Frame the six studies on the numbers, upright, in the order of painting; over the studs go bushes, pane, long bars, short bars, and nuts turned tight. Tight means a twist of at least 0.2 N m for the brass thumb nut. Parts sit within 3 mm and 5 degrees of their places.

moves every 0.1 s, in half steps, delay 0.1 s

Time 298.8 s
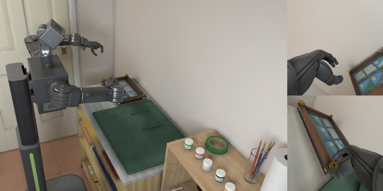C531 R471772689500600500569500572018t513524604i521553605m506555605r491536547l481535542e469712600 L431706734536591522423542453033t513484604i520438606m505438605r492466556l482467550e322688715

R500500496500592500500e445512558
R498500495498560499500
hold
hold
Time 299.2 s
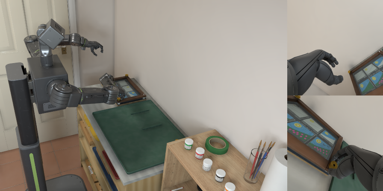C531 R471772689500600500594500535018t513523604i521553605m506554605r491536547l481535542e463714606 L431707734536591522423542453033t513484604i520438606m505438605r492466556l482467550e323688715

hold
R500498496
Rt501510498i499494499m499494498
R500498496500500500500t500504499i499498499m500497499
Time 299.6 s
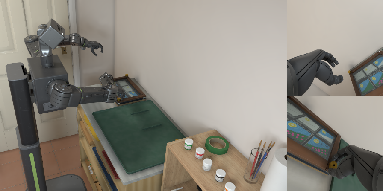C531 R471772689500600500595500530019t514523604i521554605m505555605r491536547l481535542e462713608 L431707734536591522423542453033t513484604i520438606m505438605r492466556l482467550e323688715

Rt500499500i500501500m500501500
hold
Rt500499500i500502500m500502500
Rt500498500i500502500m500502500
Rt500495500i500505500m500505500
Rt499494500i500507500m500505500r500500503l500499501
Rt499496500i499505500m500504500r500498505l501498504
